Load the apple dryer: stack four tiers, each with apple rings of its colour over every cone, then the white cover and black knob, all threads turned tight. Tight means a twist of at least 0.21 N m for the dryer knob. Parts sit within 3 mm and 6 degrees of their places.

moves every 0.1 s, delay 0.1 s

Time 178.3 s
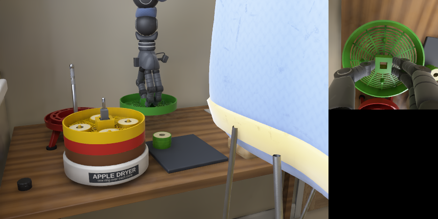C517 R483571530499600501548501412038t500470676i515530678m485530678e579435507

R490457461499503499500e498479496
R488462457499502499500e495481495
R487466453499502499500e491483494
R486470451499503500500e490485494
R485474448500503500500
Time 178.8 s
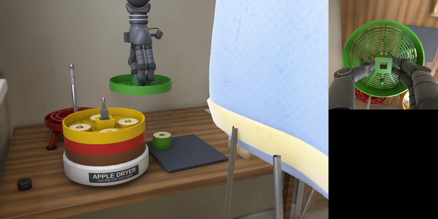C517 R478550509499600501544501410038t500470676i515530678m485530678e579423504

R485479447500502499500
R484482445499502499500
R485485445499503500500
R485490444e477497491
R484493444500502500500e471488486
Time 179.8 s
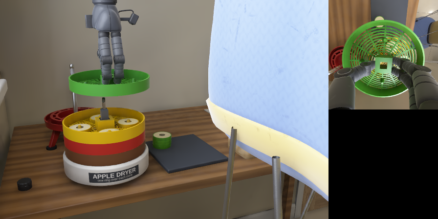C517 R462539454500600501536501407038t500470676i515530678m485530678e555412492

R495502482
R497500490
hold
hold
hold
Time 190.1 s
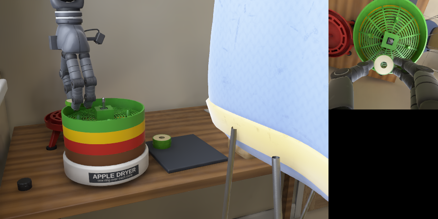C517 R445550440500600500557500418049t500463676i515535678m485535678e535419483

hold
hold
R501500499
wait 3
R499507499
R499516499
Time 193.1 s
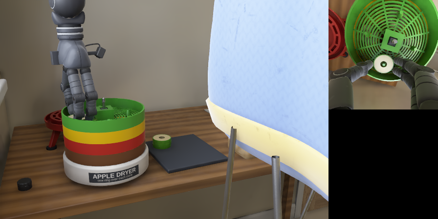C517 R445559440500600500557499418054t500461677i515537678m485537678e533425483

R500484498
R505472500
R515463503500502499500m500501500
R528462509501505499500
R539468515501507498500e536475515
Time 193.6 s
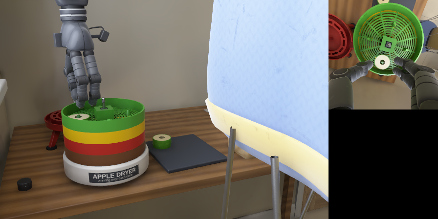C517 R449546442501600500555499416054t500461677i515538678m485538678e537418484

R546477521501508497500
R548484525501509497500
R548494529501510497500
R546502532501510497500e541501519
R543511533501510497500e537506517
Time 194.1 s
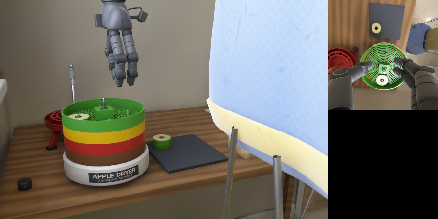C517 R473538455504600502541500409054t500461677i515538678m485538678e558410493

R538519533501509497500e533511516
R534528532501509497500e527519515
R528535530501509497500e520525514
R523543526501510497500e512530512
R517547522501510497500e506533510
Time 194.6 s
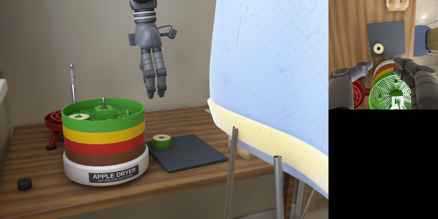C517 R491552472509600501525499403054t500461677i515538678m485538678e575416502

R512549516501509498500e499536507
R507548510501507498500
R503539505501505499500
R501527502
R500514500
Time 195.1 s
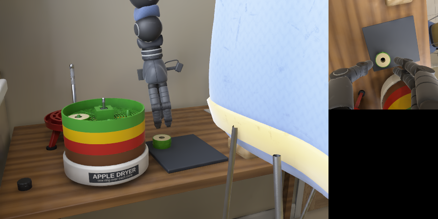C517 R496576479513599500512499401054t500461677i515538678m485538678e575433505

hold
R500500499
hold
hold
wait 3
R499505499t500495500i500505500m500504500
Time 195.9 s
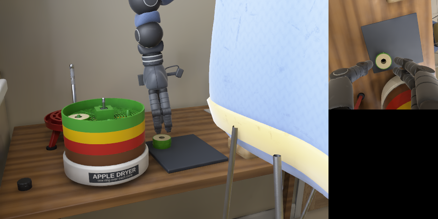C517 R497579479512599501512499401054t500461677i515538678m485538678e575436505

R499512499
R499518499m500504500
R499519499e494513499
R500517498
R499512498
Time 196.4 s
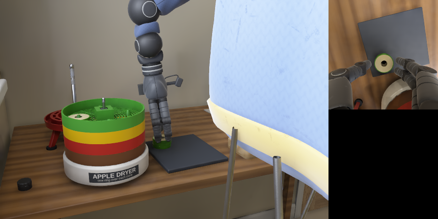C517 R496587479512599501512499401063t500456677i515542678m485542678e573441505

R500506499
hold
hold
hold
Rt500505500i500495500m500495500
hold
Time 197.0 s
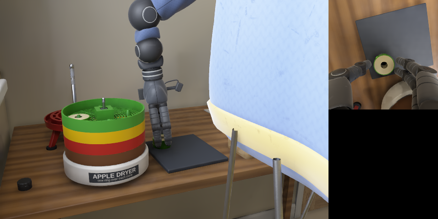C517 R496589479512599501512499401063t500456677i515542678m485542678e572443505

Rt500505500i500495500
Rt500505500i500495500m500495500
Rt500505500i500494500m500495500
Rt500505500m500495500
Rt500502500i500499500m500499500
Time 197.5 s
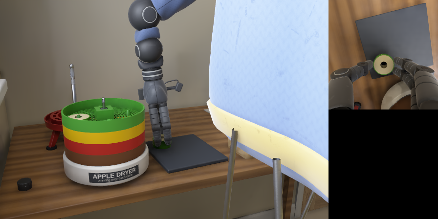C517 R496589479512599501512499401051t500462677i515536679m485536678e572443505

Rt500505499i500497499m500498500
R501493498
R502483496t500506499i500496499m500496499
R505470492t500505499
R509458485500501501500
R510451478500501503500e521468502
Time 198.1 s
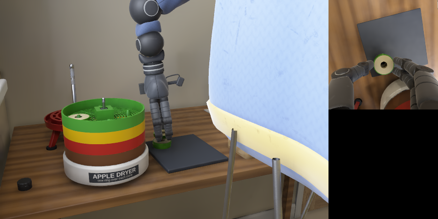C517 R498583478512599501512499401049t500464677i515535678m485536678e574439505

R508448475500500503500
R500448471499500503500
R492451469499500503500
R480457467499500503500
R468465467499500502500e477482490
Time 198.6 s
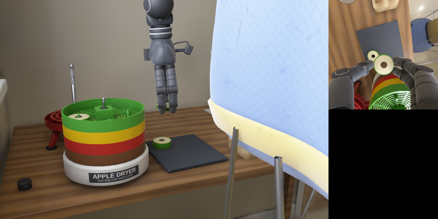C517 R499557465505600501511500401049t500464677i515535678m485535678e582423505

R459478471499500502500e467490488
R454491477499500503500e465500489
R459502485e470508492
R470506492e477509494
R482505496500500501500
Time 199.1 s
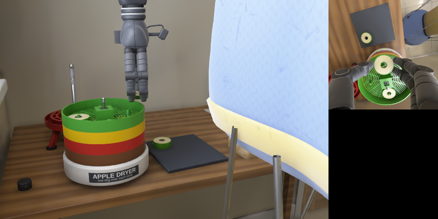C517 R479548452501600500511499401049t500464677i515535678m485535678e566419499

hold
hold
R500498498500500501500
hold
hold
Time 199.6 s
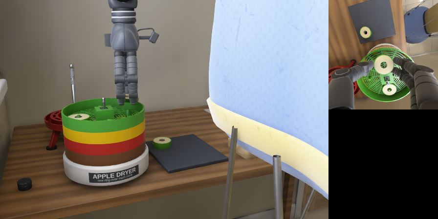C517 R475549452500600499511499401049t500464677i515535678m485535678e562420498

hold
hold
R500505500
R500511501
R500515500
R499515500
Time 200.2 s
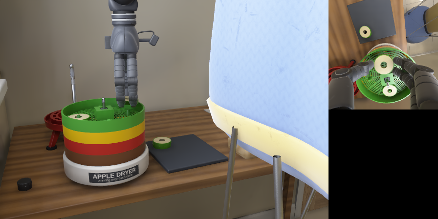C517 R475552452500600499511499401049t500464677i515535678m485535678e562422499

R500513499
R500511498
R500506498
hold
hold
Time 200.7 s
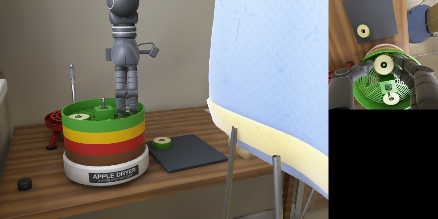C517 R475559452500600499511499401049t500464677i515535678m485535678e561427499

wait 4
Rt500502500i500498500m500498500
Rt500501500i500499500m500499500
Rt500498500i500502500m500502500
Rt500497500i500503500m500503500
hold
hold
Rm500500499
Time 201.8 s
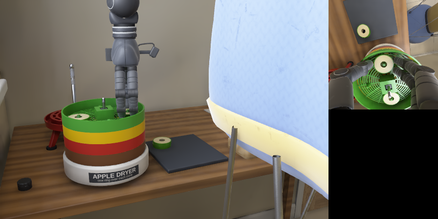C517 R475559452500600499511499401055t500461677i515538678m485538678e561427499

Rm500499500
R500494499
R500485498
R504476501
R511469506500501499500e516478501
R522472513500502498500m500501500e525479504
R533483521500504497500e533487508
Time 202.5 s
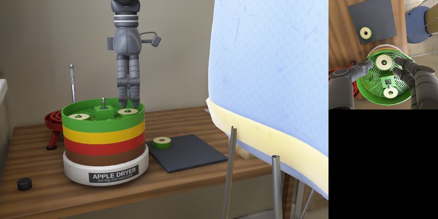C517 R477550454500600499511499401055t500461677i515538678m485537678e565421499

R539499526500505496500e535498511
R538511529500506496500e532506511
R532523528500506496500
R523532526501506496500
R513540523501505496500
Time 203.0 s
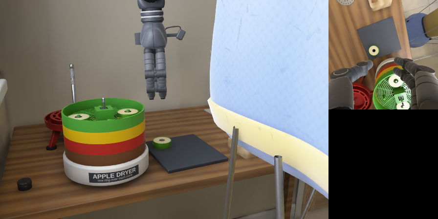C517 R495551467505600499502499400055t500461677i515538678m485538678e582420504

R504545519501505497500
R499545515500505497500e487531502
R495542512500505497500
R493534508
R495524504501502500500
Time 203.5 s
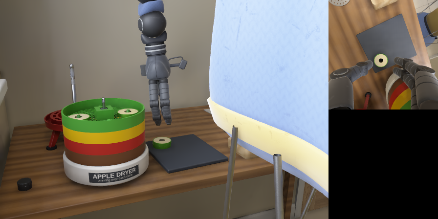C517 R498574478512599497492498400055t500461677i515538678m485538678e578435506

R497512501
R498504500
R499500499
hold
hold
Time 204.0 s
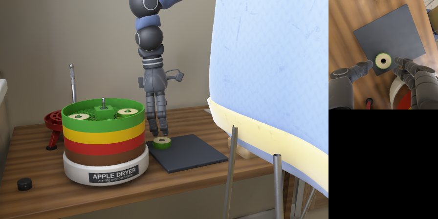C517 R497581479512599498490499400055t500461677i515538678m485538678e576440506

hold
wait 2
R500505499t500495500i500504500m500504500
R500512500
R500517500
R499517499
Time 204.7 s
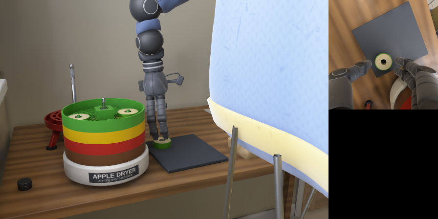C517 R497585480512599498490499400062t500457677i515541678m485541678e576442506

R499516499e493511498
R500513499
R500506499501500500500
hold
hold
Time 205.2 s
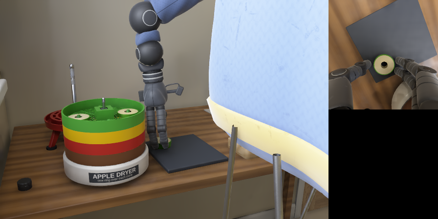C517 R497592480512599498490500400063t500456677i515542678m485542678e574447506

hold
Rt500505500i500495500m500496500
Rt500506500m500495500
Ri500495500m500495500
Rt500506500i500494500m500495500
Rt500506500i500494500m500495500
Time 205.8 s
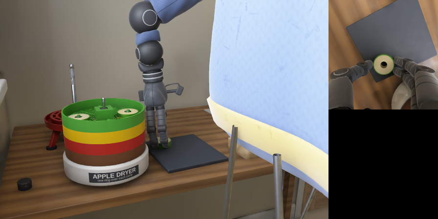C517 R497591480512599499490500400054t500461677i515537678m485537678e573447506

Rt500501500i500499500m500495500
Rt500502499i500498499m500499500
Rt500506498i500496498m500498499
R499498499i500496499
R498490502
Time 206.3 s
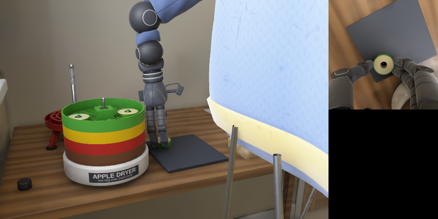C517 R497591480512599498490500400050t500463677i515536678m485535678e573447506

R496480506500501500500
R489469516500506501500t500504499i500495499
R483463524500511501500m500497499
R477459528501515502500
R472457526501517502500e497481497
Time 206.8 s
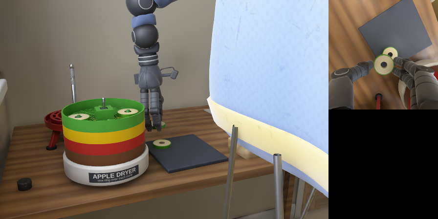C517 R491578488511599497480499402049t500464676i515536678m485535678e576441506

R467456520501518502500e491481495
R464457514501518502500e487485494
R461458503502518502500e481486492
R460462492502518502500e474476487
R461468477502518502500e471476485
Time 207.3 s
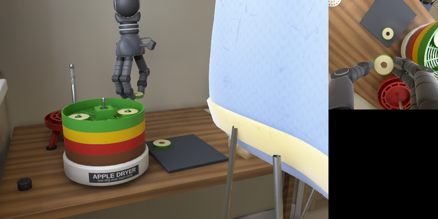C517 R473556495505600496449500414049t500464676i515535678m485535677e571431503

R464476464502518502500e473488487
R470485453502517502500
R477493449502517502500e479505492
R484500448502516502500e479494489
R489503451502514502500e480493489
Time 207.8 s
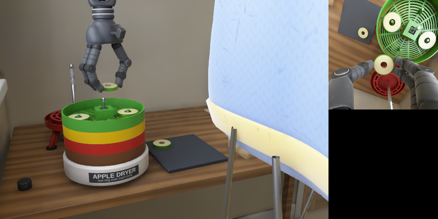C517 R457548475501600499424500435049t500464676i515535678m485535677e557424497

R494504462501508501500e486499493
R497503475500503501500
R499501489
R500500496
hold
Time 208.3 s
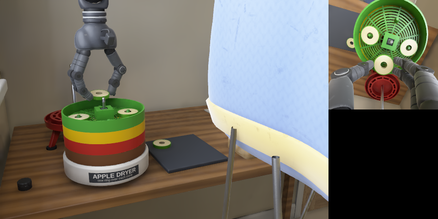C517 R455550461499600500418500443049t500464676i515535678m485535677e551423493

hold
hold
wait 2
R499504499500501500500
R499510500
R499515499
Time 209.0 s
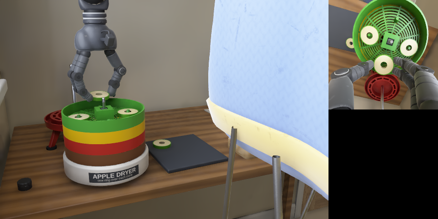C517 R454551461499600500418499443049t500464676i515535678m485535677e551423494

R500515499
R500513498
R500510498
R500506498
hold
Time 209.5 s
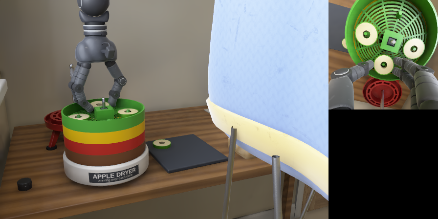C517 R454558461499600500418499443049t500464676i515535678m485535677e549429494

hold
R500499499
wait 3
Rt500502500i500498500m500499500
Rt500501500i500499500m500499500
Rt500498500i500502500m500502500
Rt500498500i500502500m500502500
hold
hold
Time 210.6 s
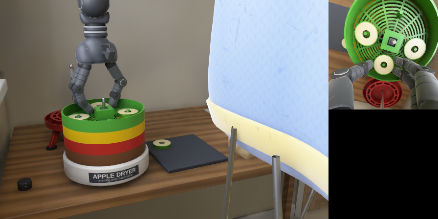C517 R454559461499600500418499443052t500462677i515537678m485536678e549429494

Rt500499500
Rm500501500
R500494499
R500485499
R497476505e502486498
R494472516e502482497
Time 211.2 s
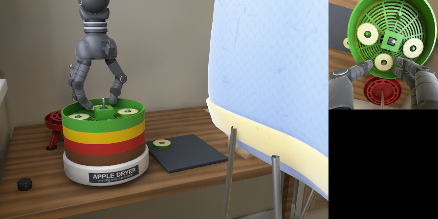C517 R455555462499600500418499443054t500461677i515538678m485537678e550428494

R494473530499499499500
R499479541499498499500
R510488545500498500500
R522498543501498500500e525497511
R533509536500498500500e531502514
